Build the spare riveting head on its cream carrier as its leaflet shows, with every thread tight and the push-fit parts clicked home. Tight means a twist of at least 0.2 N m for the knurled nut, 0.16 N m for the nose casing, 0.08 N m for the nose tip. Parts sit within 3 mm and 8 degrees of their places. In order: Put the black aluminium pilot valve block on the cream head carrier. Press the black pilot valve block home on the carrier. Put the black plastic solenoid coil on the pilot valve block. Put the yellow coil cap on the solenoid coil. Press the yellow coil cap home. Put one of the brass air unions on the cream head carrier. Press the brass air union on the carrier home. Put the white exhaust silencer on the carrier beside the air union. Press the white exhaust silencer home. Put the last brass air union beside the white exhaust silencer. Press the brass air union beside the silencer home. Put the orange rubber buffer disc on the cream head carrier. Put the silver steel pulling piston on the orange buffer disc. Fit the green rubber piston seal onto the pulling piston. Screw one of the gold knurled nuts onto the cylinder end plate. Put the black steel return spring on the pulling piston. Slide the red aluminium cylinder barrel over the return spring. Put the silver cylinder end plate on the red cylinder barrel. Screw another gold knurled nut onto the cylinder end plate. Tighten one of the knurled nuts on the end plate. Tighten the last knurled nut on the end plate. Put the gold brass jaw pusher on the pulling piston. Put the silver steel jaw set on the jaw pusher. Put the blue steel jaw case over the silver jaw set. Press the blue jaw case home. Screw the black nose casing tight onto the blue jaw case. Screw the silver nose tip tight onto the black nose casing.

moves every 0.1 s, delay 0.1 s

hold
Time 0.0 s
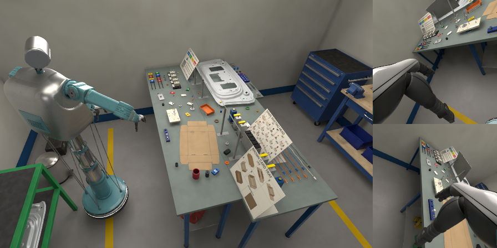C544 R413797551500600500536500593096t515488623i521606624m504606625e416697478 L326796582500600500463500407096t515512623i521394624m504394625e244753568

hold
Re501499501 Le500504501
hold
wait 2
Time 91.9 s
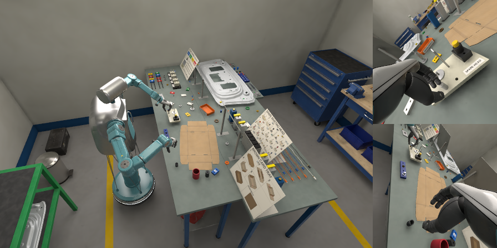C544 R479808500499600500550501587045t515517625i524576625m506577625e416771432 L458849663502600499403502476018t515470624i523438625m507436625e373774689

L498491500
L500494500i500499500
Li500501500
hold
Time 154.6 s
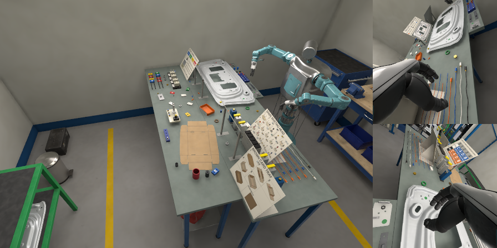C544 R697808775501600500459501409035t515522624i524572625m506572625e759766843 L736810615499600500581501441056t515488624i524418625m507417625e823763582

L477518531500493500500
L473521536500492500500
L471522540500491501500
L471522540500491501500
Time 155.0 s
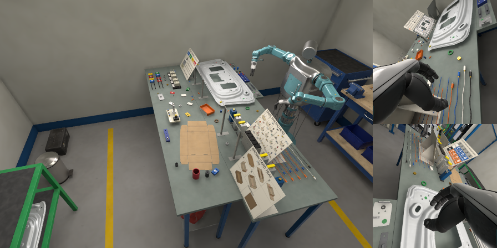C544 R697808775501600500459501409035t515522624i524572625m506572625e759766843 L727818629500600500586500450056t515488624i524418625m507417625e808766583

L471522540500491500500e454509512
L471522540500491500500e453510516
L471522540500491501500e454513520
L471523539500491501500
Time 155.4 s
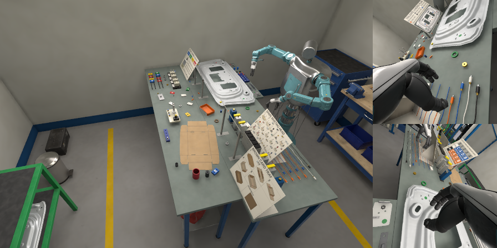C544 R697808775501600500459501409035t515522624i524572625m506572625e759766843 L713828648500600500593500463056t515488624i524418625m507417625e789770590

L471523539500491501500
L470522539500491501500
L470522540500491501500
L471522540500490500500
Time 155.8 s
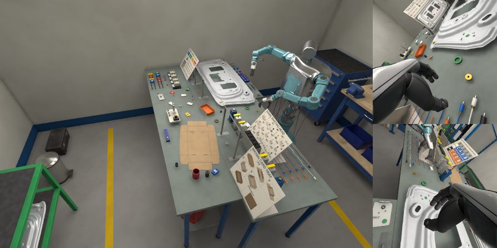C544 R697808775501600500459501409035t515522624i524572625m506572625e759766843 L702836662500600501596500473056t515488624i524418625m507417625e772779602

L471522539500490500500e466517542
L471522539500491501500e469515545
L471523539499491501500e473516548
L472522538499491501500e477516551
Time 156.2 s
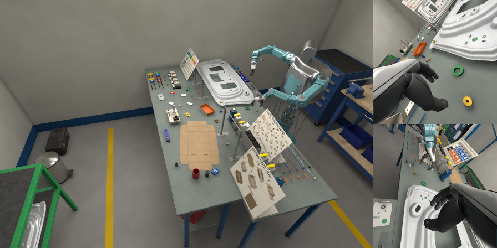C544 R697808775501600500459501409035t515522624i524572625m506572625e759766843 L690846679500600501599500486056t515488624i524418625m507417625e759785621

L475520534500492501500e483513548
L478516528500493501500
L485511519500495501500
L490507512500497500500
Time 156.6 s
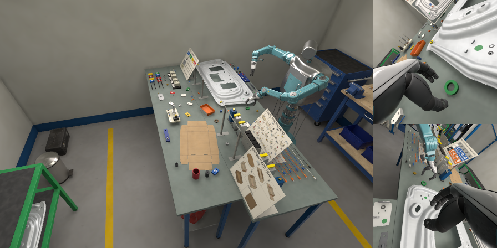C544 R697808775501600500459501409035t515522624i524572625m506572625e759766843 L680853693500600501600500497056t515488624i524418625m507417625e753790639

L495504505
hold
hold
L500500499
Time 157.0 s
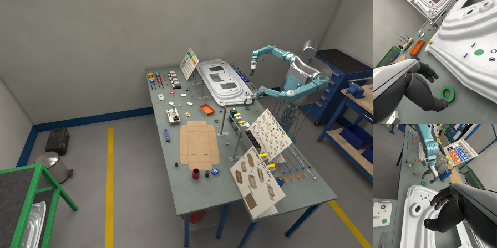C544 R697808775501600500459501409035t515522624i524572625m506572625e759766843 L679855695500600501600500499056t515488624i524418625m507417625e753790642

hold
hold
L499506499
L499513499
L500522499
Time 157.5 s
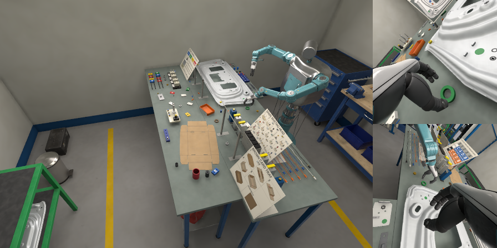C544 R697808775501600500459501409035t515522624i524572625m506572625e759766843 L679857694500600501600500499056t515488624i524418625m507417625e753791642

L499525499t500496500i500503500m500502500
L500522500t500493500i500509500m500508500
L500515500i500505500m500511500
Lt500496500i500505500m500504500
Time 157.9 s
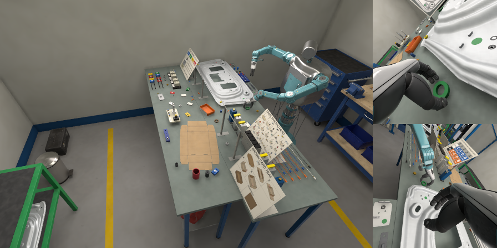C544 R697808775501600500459501409035t515522624i524572625m506572625e759766843 L678866694500600501600500499044t515483624i524424625m507425625e754796646

L499502500t500496500i500504500m500504500
hold
Lt501500500i499500500m499500500
Lt501496500i499501500m499500500
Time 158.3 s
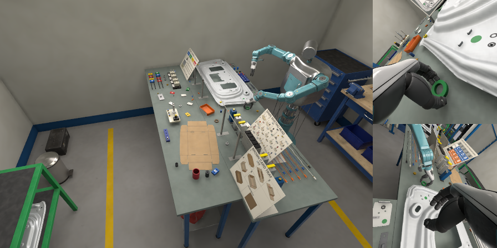C544 R697808775501600500459501409035t515522624i524572625m506572625e759766843 L678866694500600501600500499041t514483624i524427625m507427625e754796646

Lt501495500m500501500
Lt501494500i500503500m500502500
R500502497500501500500 L500498500t501494499m500503499
R500504492500502500500 L500494500t501494499i500504499
R501508483500504500500 L501486498
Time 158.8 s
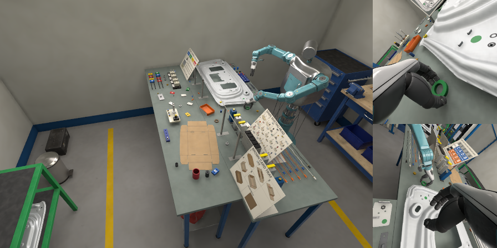C544 R697809774501600500458501409035t515522624i524572625m506572625e759766842 L678866694500600501600500499038t515481624i524427626m506428625e754796645

R502513473500506500500 L503479495t500496500m500502500e497488484
R503518463500508500500 L507474489500502500500i500503500
R503522455500510500500 L513471483500504500500
R503524451500511500500 L519470474500506500500t500495499
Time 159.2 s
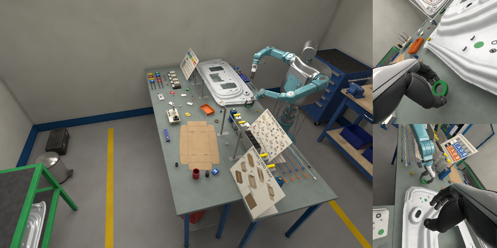C544 R698816759501600501448501415035t515522624i524572625m506572625e752772838 L681855690499600501600501496038t515481625i524428625m506428625e754791635

R503525450500512500500 L525473466500508500500
R503525450500512501500 L528476462500509499500t500494499i500504499m500503499e521482449
R504525449500512501500 L530478460500509499500e524479451
R503524449500512501500 L530477460500509499500e529480453
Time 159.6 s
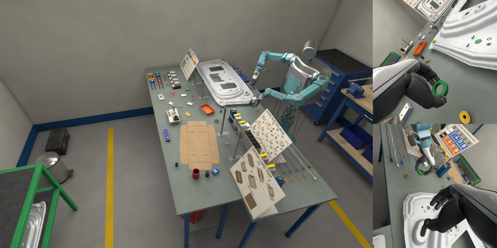C544 R699826741501600501436501423035t515522624i524572625m506572625e739783825 L691846677499600501599501486037t515480624i524429625m506429625e762783614

R503525450500512500500 L530478459500509499500m500503500e533482456
R503525450500512500500 L530477459500509499500e536481460
R503525450500512501500 L530477460500510499500e539480463
R503524450500512501500 L530477460500510499500e541480467
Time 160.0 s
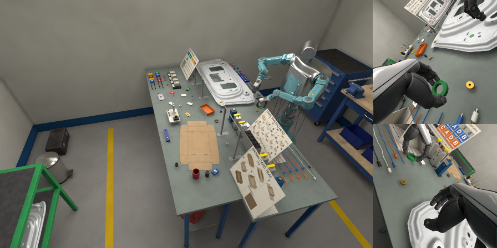C544 R700836719501600500423501436035t515522624i524572625m506572625e731795804 L703836660499600500596501473036t515480624i524429625m506429625e777776597

R504525450500512500500 L530478459500509499500e543480471
R503525450500512500500 L529477459500509500500
R503525450500512501500 L530477459500509500500
R503524454500511501500e504514447 L530477459500510499500
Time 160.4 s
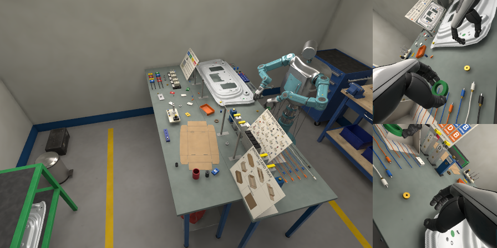C544 R702846698501600500413501450035t515522624i524572625m506572625e730805781 L716827643499600500592501461036t515480624i524429625m506429625e796768586

R503521460500509501500e506509454 L530477460500510499500
R502517469500507500500e507506464 L529477460500509499500
R501512479500505500500 L529477460500509500500
R500507489500503500500 L527479462500509500500
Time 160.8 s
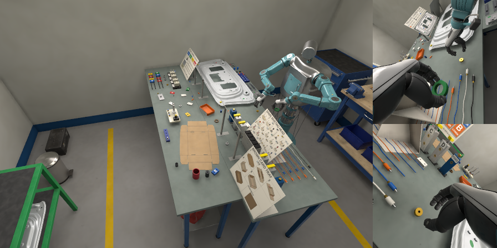C544 R703854682501600500408501461035t515522624i524572625m506572625e732808765 L728817627499600500586501449036t515480624i524429625m506429625e816764582

R500503496 L524482467500508499500
L518485474500506499500
L512490482500504500500
L507495489500502500500i499502500m500502499
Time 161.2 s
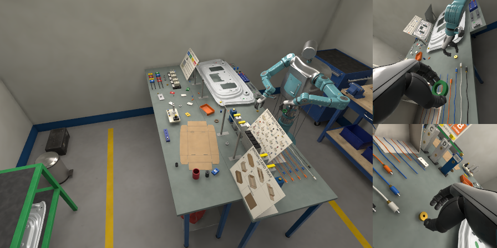C544 R703855680501600500407501463035t515522624i524572625m506572625e732808763 L737810614499600500580501440036t515480624i524429625m506429625e826762582

L503498496t501495499
hold
hold
hold
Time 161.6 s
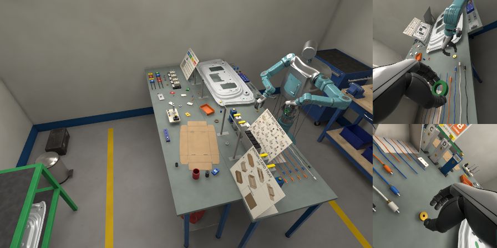C544 R703855680501600500407501463035t515522624i524572625m506572625e732808763 L739809613499600500579501439036t515480624i524429625m506429625e827762582

hold
hold
R499500500
hold
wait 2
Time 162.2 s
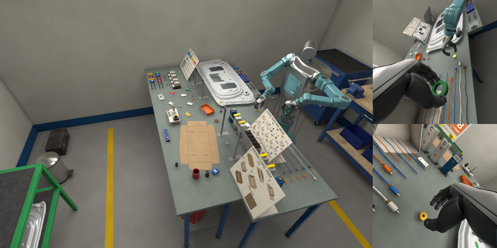C544 R703855680501600500407501463035t515522624i524572625m506572625e732808763 L739809613499600500579501439036t515480624i524429625m506429625e827762582

R500505500 Lt499496500
R500512500
R500520500
R499524500t500502500i500498500m501498500
R500521500t500507500i500492500m501493500
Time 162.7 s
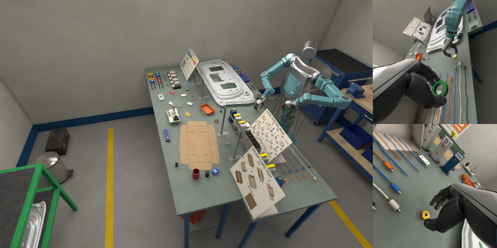C544 R703861680501600500407501463035t515522624i524572625m506572625e734810763 L739809613499600500579501439037t514481625i524429625m506429625e827762582

R501514500t500501500i500499500m500500501
R500506500t500505500i499498500m500499500
R500502500t500502500i500496500m500497500
Ri500495500m500495500
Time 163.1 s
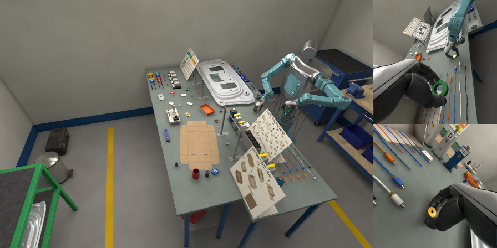C544 R703866680501600500407501463026t515527624i524568625m507569625e736812763 L739809613499600500579501439037t514481625i524429625m506429625e827762582

Rt500503500i500495500m500495500
hold
Rt500499500i500499500m499500500
Rt500503499i500498499m500499499
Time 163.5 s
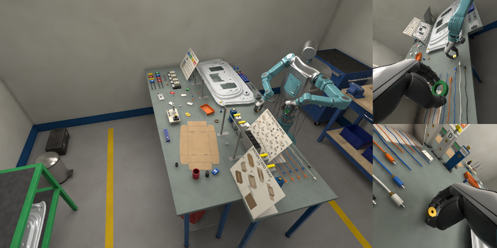C544 R703866680501600500407501463021t515528624i524564626m506564625e736812763 L739809613499600500579501439037t514481625i524429625m506429625e827762582

R500497500t501507498i499496498m500497498
R500493500t501509498i499495499m500496499
R499485502500499501500
R499477506500498500500t501508498e490491509
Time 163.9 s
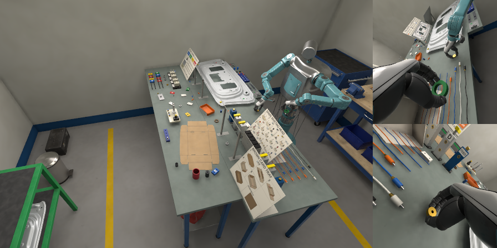C544 R703863681501600500407501462019t515529624i524563626m506563625e735811763 L739809613499600500579501439037t514481625i524429625m506429625e827762582

R499471514500497500500t501507499e488488518
R498469525500495500500t500506499e488487529
R498469535500492500500t500507499e489487540
R497471544500490499500t501509498i499494498m500496499e491486550
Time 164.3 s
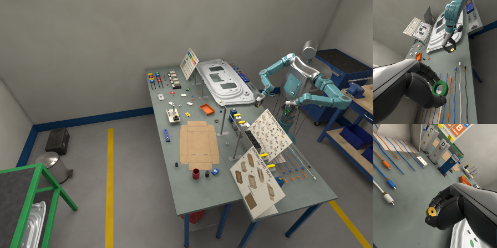C544 R702851690500600500410500455019t515529624i524563626m506562625e730806775 L739809613499600500579501439037t514481625i524429625m506429625e827762582

R497474549500489499500e495483555
R496474551500488500500t501510497i499493498m500495498
R497475552501488500500
R497475552501488499500
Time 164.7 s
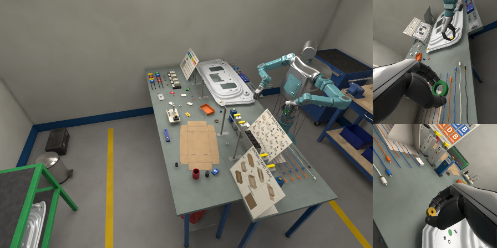C544 R701840711500600500419500441018t515529624i524562625m506562625e730798798 L739809613499600501579501439037t514481625i524429625m506429625e827762582

R497474551500488499500
R496474551500488499500
R496475552500488499500
R496475552500488500500 Lt501495500m500501500
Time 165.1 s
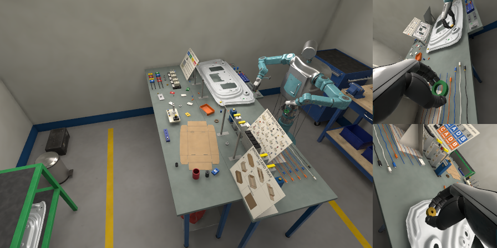C544 R700829732501600500430501428018t515529624i524562625m506562625e737787820 L739809613499600501579501439037t514481625i524429625m506429625e827762582

R497474552500488500500
R497474551500488499500
R496474551500488499500
R495474552500488500500 Lt500496499
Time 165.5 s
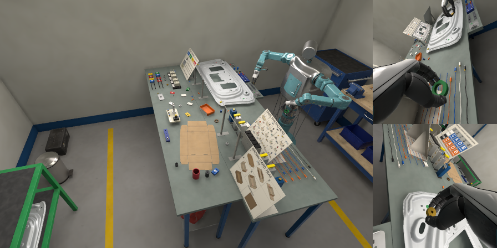C544 R699819754501600501444501417018t515529624i524562625m506562625e749775835 L739809613499600501579501439037t515480625i524429625m506429625e827762582

R496476549500489500500 Lt500497499i500502500
R497479542500491499500
R497483533500493499500 Li500501500m500501500
R498489523500495500500 Lt500496499i500502499
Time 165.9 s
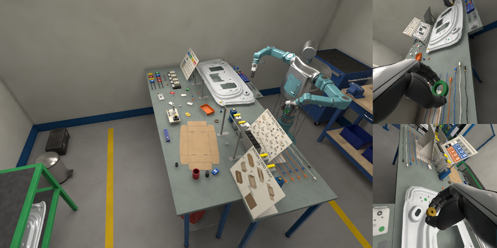C544 R697810772501600500456500410018t515529624i524562625m506562625e758767842 L739809613499600500579501439037t515481624i524429626m506429625e827762582

R499494513500497500500t501509498i500495499m500497499 Lt500495499m500502499
Rt501507499 Li500503499
hold
R500500500
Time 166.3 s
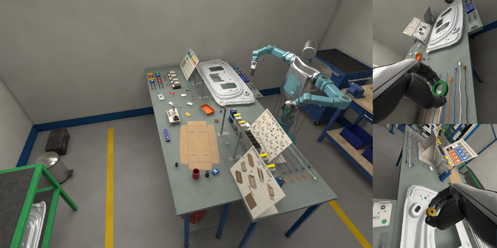C544 R697808775501600500459500409018t515529624i524562626m507562625e760766843 L739809613499600500579501439037t515481624i524429625m506429625e827762582

Ri499496499
hold
Rm500498499 B500501500
B499505499
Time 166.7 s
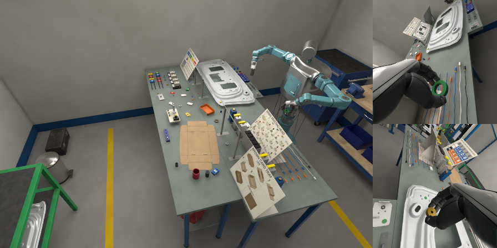C544 R697808775501600500458500409018t515529624i524562626m507562625e760766843 L739809613499600500579501439037t515480624i524429625m506429625e827762582

Rt501507499i499496499 B498509497
B497513496
B496516495
R500500500t500505499i499497499m500498500 B495520494
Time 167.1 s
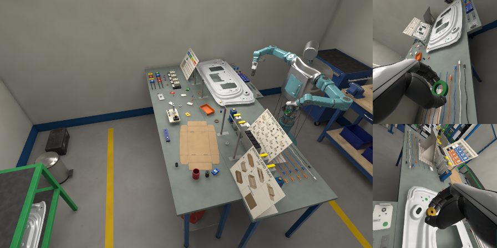C544 R700808771501600500457500410019t515529625i524563626m507562625e764766838 L740809609499600500579501438037t515480624i524429625m506429625e828762577

Rt500504499m500499500 B494523493
B494527492
Ri500497499 B493530491
Rt500503499 B492533490
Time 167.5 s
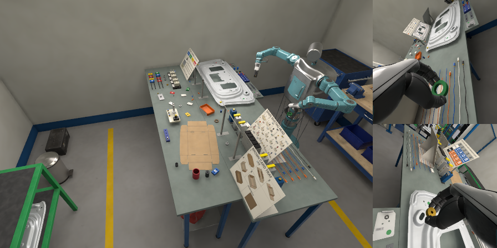C544 R707808764501600500455500411019t515528625i524563626m507562625e772766829 L743809600499600500577501436037t515480624i524429625m506429625e829762566

B491537489
Rt501505498 B491540488
Rt501507498m500498499 B490543487
Rt501508498i499496499m499497499 B490546486
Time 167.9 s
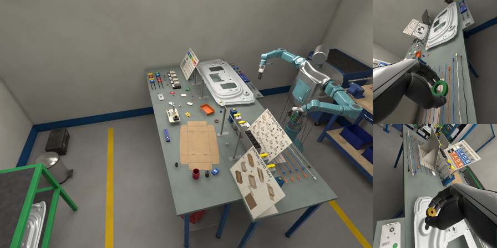C544 R717808752501600500452500412019t515529624i524563626m507562625e784766815 L746809587499600500575501434037t515480624i524429625m506429625e832762550

B489548485
Ri499495499 B488551484
Rm500497499 B488554483
B487557483
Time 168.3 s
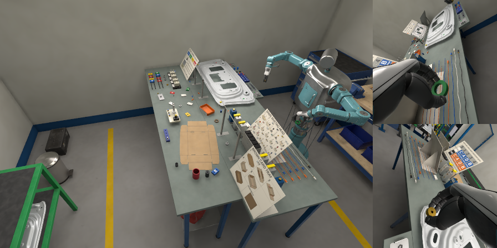C544 R730808734501600500447500415018t515529624i524563626m506562625e799766796 L751809568499600500571501430037t515480624i524429625m506429625e834762529

B487559483
B486561482
B486562481
Lt501495500 B486564480
